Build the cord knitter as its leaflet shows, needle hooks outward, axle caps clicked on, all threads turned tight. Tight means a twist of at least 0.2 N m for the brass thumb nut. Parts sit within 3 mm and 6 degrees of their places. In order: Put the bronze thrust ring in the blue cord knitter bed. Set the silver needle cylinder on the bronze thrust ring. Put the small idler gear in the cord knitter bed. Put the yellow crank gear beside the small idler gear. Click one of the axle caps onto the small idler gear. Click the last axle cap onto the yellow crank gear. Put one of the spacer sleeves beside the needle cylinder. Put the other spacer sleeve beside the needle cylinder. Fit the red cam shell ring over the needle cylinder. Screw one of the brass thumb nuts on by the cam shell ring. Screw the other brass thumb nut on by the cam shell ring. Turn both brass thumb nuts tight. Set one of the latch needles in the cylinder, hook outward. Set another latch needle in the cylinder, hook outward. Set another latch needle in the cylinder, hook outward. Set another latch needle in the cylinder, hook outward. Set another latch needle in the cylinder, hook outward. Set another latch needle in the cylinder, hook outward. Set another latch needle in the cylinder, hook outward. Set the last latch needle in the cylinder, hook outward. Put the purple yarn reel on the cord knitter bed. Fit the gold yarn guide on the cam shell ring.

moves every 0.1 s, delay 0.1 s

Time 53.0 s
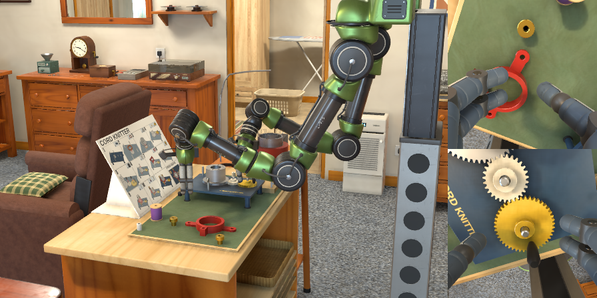C516 R519671763500600501557499582068t500457646i512542647m488542647e608650777 L468665710501600499495501600027t500523645i512478647m488479646e548642679

R512491566t500512500i500488500m500488500 L488515580499507501500
R514501577t500512500i500488500m500488500 L488515582499508501500
R515506583501500499500t500503499i500498499m500498499 L488516582499508501500
R515508584t500513496i500490498m500490498 L488515582499508501500
R515509584t500504500i500495500m500495500 L488516581499508501500
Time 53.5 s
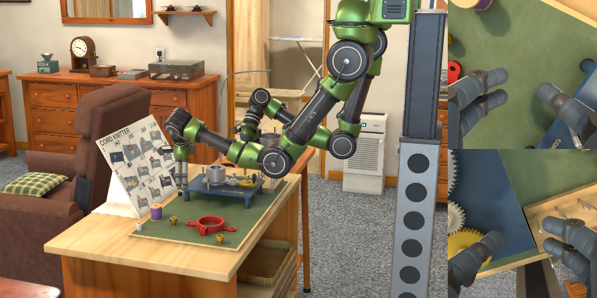C516 R524669792501600502557498582035t500474645i512526646m488527646e608649783 L462672743500600497506503600027t500523645i512478647m488479646e539634694

R515510582501500499500i500496501m500497501 L488515581500508500500
R514517573t500502500i500498500m500498500 L488515577500507500500
R512524559502500499500t500514495i500489497m500489497 L489514571500507501500
R508529539t500499500i500499500m500499500 L492515554
R505529521i500502501 L496516535500503501500
